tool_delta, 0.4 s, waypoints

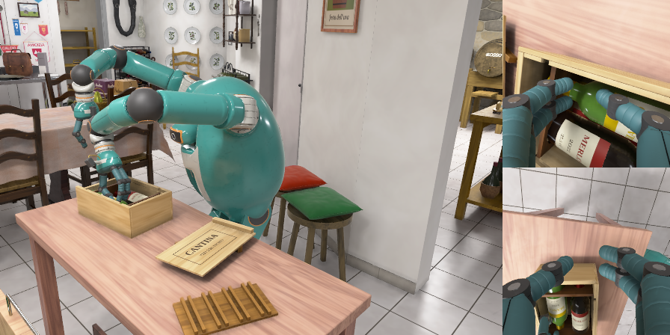R -563 403 1407, 0 100 2, 55 -1 83, 28, tips 0 -23 146, 12 22 146, -12 22 147. L -403 510 1162, 28 87 -41, -82 43 37, 25, tips 0 20 144, 12 -22 147, -12 -23 146. Base. Camera 1441, 1 33 95, 100 -3 0

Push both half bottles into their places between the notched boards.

R499500501500500500501t500500500i500500500m500500500 L500500504500499502510t500510503i500500500m500500500 B499500500
